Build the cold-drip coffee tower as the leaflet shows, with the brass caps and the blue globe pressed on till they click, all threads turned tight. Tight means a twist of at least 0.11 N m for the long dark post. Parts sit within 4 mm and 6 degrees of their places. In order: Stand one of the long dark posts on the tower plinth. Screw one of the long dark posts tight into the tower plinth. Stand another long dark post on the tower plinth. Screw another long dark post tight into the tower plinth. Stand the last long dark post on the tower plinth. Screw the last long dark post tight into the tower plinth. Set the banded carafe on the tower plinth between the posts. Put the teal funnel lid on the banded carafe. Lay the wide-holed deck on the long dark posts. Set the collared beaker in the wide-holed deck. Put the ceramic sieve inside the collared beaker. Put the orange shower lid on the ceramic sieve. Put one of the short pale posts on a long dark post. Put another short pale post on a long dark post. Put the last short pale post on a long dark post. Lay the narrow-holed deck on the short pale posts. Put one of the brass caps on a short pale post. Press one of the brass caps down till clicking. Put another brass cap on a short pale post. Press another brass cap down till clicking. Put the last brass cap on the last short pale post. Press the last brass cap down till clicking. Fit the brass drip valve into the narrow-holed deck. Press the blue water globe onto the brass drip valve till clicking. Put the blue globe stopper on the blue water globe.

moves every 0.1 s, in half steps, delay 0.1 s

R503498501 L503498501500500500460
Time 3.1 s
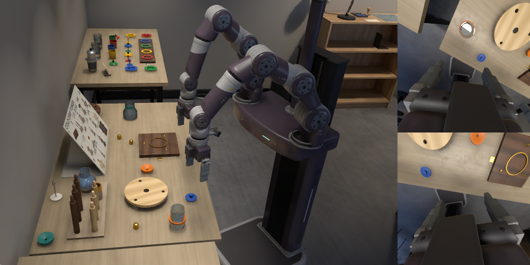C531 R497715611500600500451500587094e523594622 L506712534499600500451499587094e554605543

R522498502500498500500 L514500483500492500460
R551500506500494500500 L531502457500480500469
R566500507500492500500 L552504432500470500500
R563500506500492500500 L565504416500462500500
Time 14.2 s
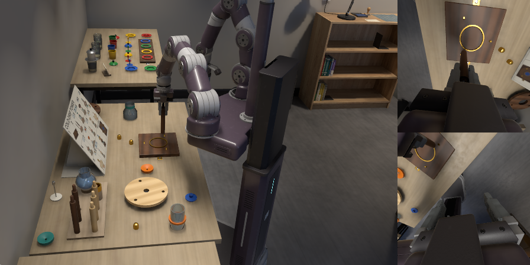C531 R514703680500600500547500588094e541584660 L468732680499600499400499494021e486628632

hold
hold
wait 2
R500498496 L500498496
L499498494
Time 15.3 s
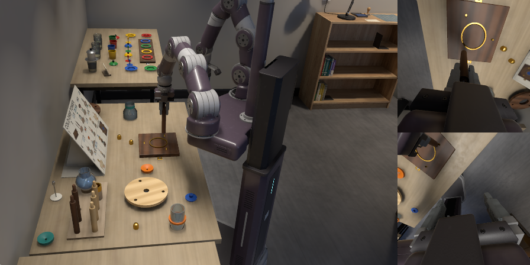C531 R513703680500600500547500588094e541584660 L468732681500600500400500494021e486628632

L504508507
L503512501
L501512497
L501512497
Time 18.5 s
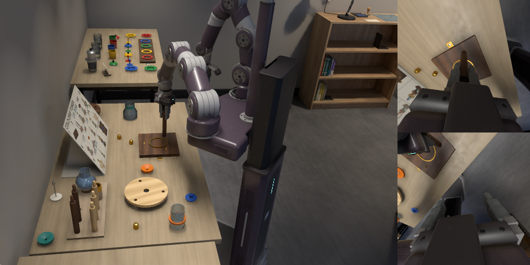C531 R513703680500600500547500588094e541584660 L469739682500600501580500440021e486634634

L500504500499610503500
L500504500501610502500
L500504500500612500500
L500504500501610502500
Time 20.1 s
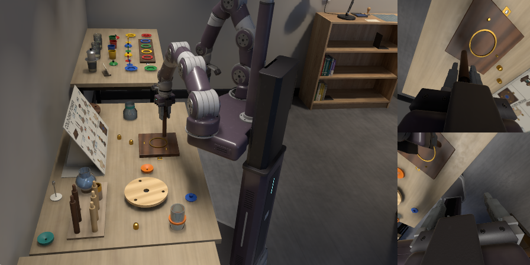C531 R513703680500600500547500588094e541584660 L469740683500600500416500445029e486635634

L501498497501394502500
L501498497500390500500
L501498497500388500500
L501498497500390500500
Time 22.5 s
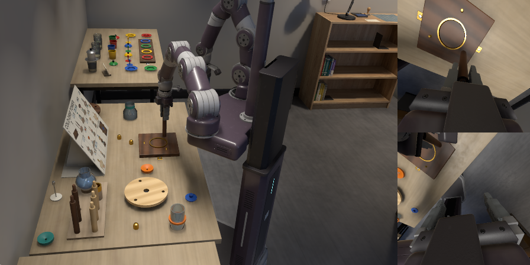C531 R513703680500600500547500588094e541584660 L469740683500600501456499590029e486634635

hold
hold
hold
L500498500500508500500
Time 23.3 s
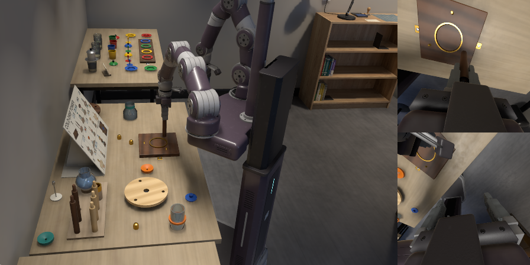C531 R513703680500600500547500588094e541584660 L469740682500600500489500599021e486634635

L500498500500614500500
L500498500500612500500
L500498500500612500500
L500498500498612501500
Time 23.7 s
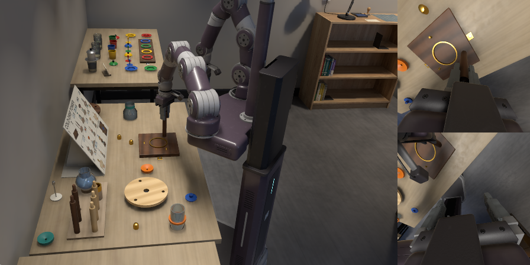C531 R513703680500600500547500588094e541584660 L469740682500600501558500581021e486634635

L500498500498612501500
L500498500498612501500
L500498500498612501500
L500498500498612501500
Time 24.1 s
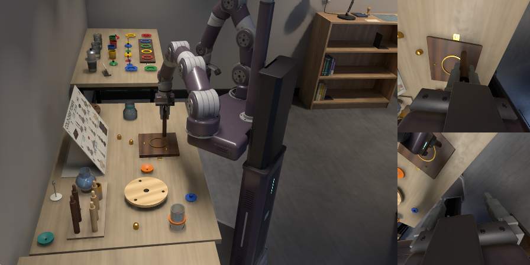C531 R513703680500600500547500588094e541584660 L469740682500600501600500501021e486634635

L500498500498612501500
L500498500498612501500
L500498500499612503500
L500498500499612503500
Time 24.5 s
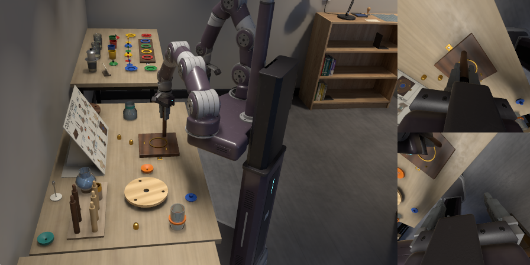C531 R513703680500600500547500588094e541584660 L469740682501600501568500427021e486634635

L500498500499612503500
L500498500499612503500
L500498500501612502500
L500498500501610502500
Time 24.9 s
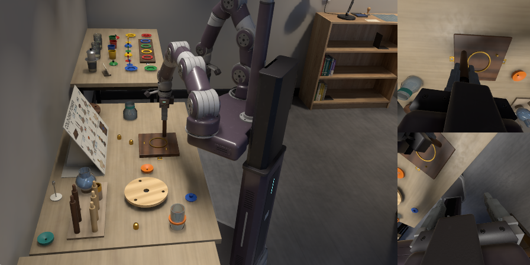C531 R513703680500600500547500588094e541584660 L469740682500600501501501400021e486634635

L500498500501612502500
L500498500501602502500
L500498500501564502500
hold
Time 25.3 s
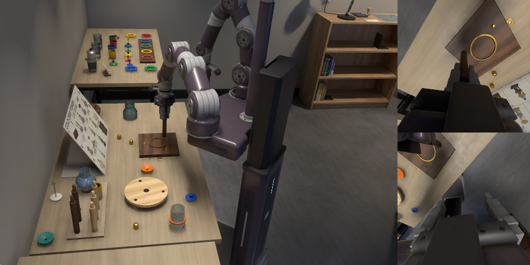C531 R513703680500600500547500588094e541584660 L469740682500600500421500439021e486635635

L500498500501504502500
hold
hold
L500498500501498502510
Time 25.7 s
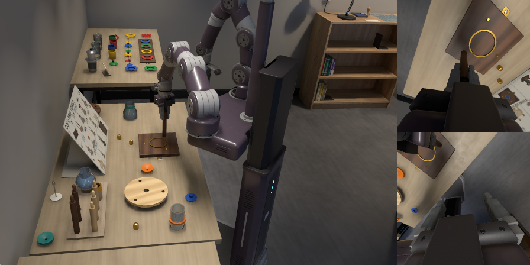C531 R513703680500600500547500588094e541584660 L469740682500600500415500448021e486635635

L500498500501498502508
L501500497500492500500
L503498496500454500500
L501498497501412502500
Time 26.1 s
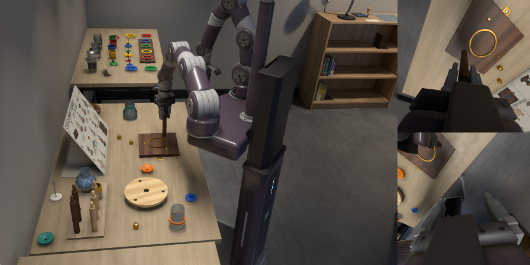C531 R513703680500600500547500588094e541584660 L469740683500600500416500445029e486635635

L501498497501392502500
L501498497500390500500
L501498497500388500500
L501498497500388500500
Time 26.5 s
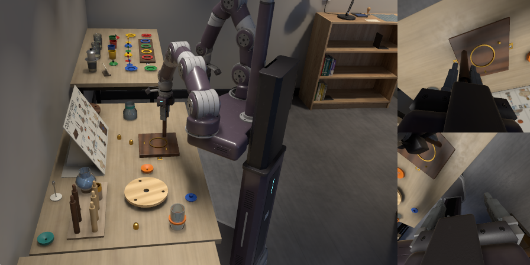C531 R513703680500600500547500588094e541584660 L469740683500600500475500403029e486635635

L501498497501390502500
L501498497501390502500
L501498497502390499500
L499498498502390499500
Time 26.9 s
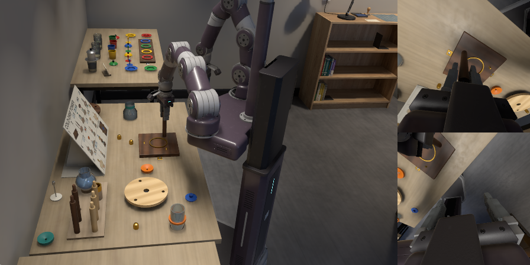C531 R513703680500600500547500588094e541584660 L469740683499600500555501417029e486635635

L499498498500388500500
L501498497500390500500
L501498497500390500500
L501498497501390502500
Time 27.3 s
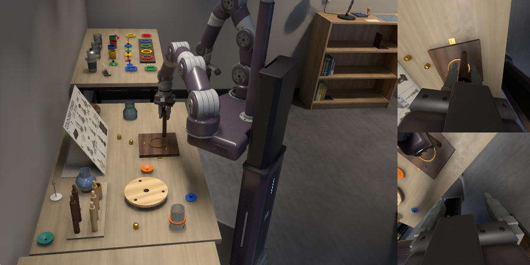C531 R513703680500600500547500588094e541584660 L469740683500600500599500485029e486635635

L501498497503388501500
L501498497502390499500
L501498497500390500500
L501500497500390500500
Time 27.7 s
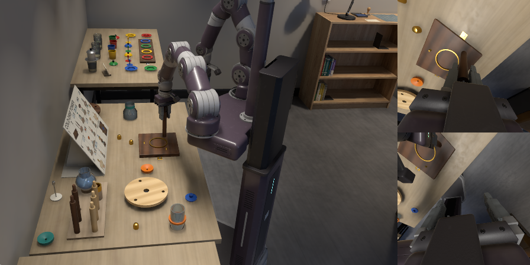C531 R513703680500600500547500588094e541584660 L469740683500600501577500564029e486635634

L502498499502388499500
L501498497503388501500
L501498497501390502500
L501498497500398500500
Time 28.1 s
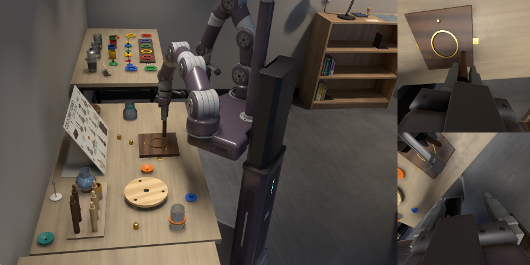C531 R513703680500600500547500588094e541584660 L469740683500600501514499599029e486635634

L501498497500436500500
hold
L501498497502498499500
L499498498502500499471
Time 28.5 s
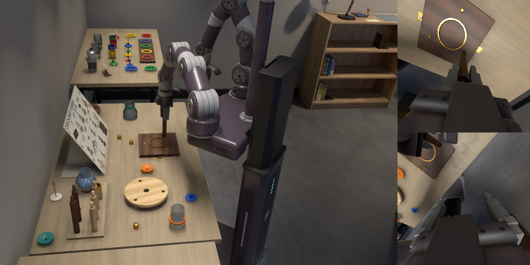C531 R513703680500600500547500588094e541584660 L469740683500600500456500590029e486635635

hold
L500498500
hold
L500498500500508500500
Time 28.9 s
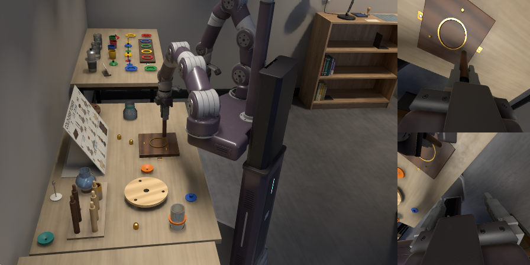C531 R513703680500600500547500588094e541584660 L469740682500600501456500590021e486635634

L500498500500546500500
L500498500500588500500
L500500500500608500500
L500500500500612500500
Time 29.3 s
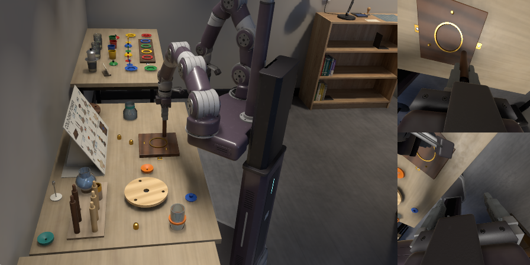C531 R513703680500600500547500588094e541584660 L469740682500600501488499599021e486635634

L500500500500612500500
L500500500500612500500
L500500500498612501500
L500500500498612501500
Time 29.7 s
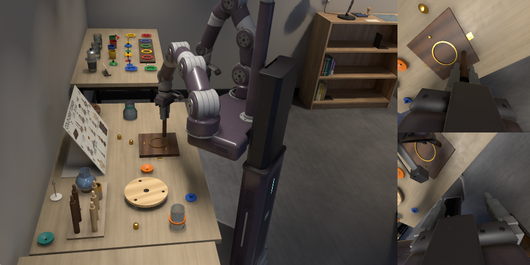C531 R513703680500600500547500588094e541584660 L469740682500600501566499575021e486635634

L500500500498612501500
L500500500498614501500
L500500500498612501500
L500500500498612501500
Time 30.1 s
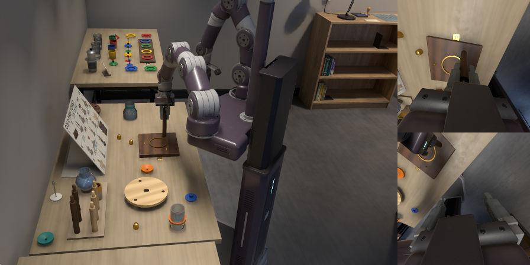C531 R513703680500600500547500588094e541584660 L469740682500600501599500512021e486635634

L500500500498612501500
L500500500499612503500
L500500500499612503500
L500500500499614503500
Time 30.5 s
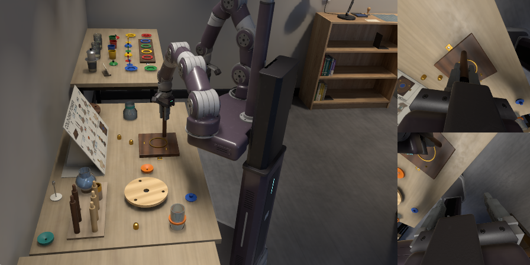C531 R513703680500600500547500588094e541584660 L469740682500600501575500434021e486635634

L500500500499612503500
L500500500499610503500
L500500500501610502500
L500500500501612502500
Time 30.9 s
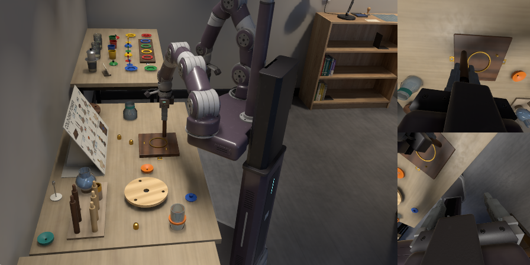C531 R513703680500600500547500588094e541584660 L469740682500600501491501400021e486635634

L500500500501612502500
L500500500501604502500
L500500500501564502500
L500500500501524502500
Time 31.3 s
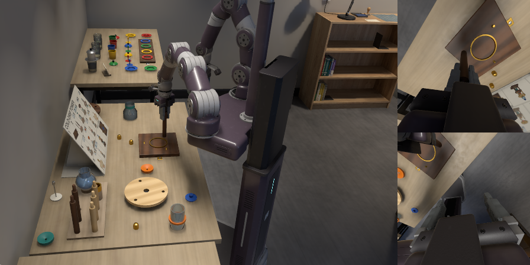C531 R513703680500600500547500588094e541584660 L469740682500600500421501439021e486635634

hold
hold
L500500500501498502510
L500500500501498502508
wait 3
